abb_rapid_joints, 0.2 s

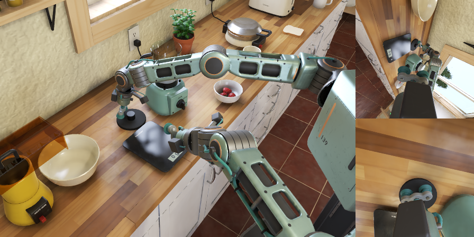R joints 96 19 14 30 26 -51 -24, 742 -466 35, 19 -6 -98, -31 -95 0, 40. L joints 102 20 92 98 43 8 21, 587 -99 263, 41 -71 -57, 30 -49 82, 40. Torso joints 722. Camera 670 492 908, -12 -71 -69, -99 14 2
T_ROB_R: MoveAbsJ [96.4,19.1,14.0,30.0,26.3,-51.4,-23.7], vmax, fine, tool0;
T_ROB_R: g_MoveTo 40.0;
T_ROB_L: MoveAbsJ [101.9,19.5,92.1,98.1,43.0,7.7,21.2], vmax, fine, tool0;
T_ROB_L: g_MoveTo 40.0;
Set_torso [721.6];

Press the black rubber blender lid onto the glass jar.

T_ROB_R: MoveAbsJ [93.1,18.7,14.3,27.2,24.6,-51.1,-22.5], vmax, fine, tool0;
T_ROB_R: g_MoveTo 0.0;
T_ROB_L: MoveAbsJ [101.9,19.6,92.2,98.4,43.0,7.8,21.3], vmax, fine, tool0;
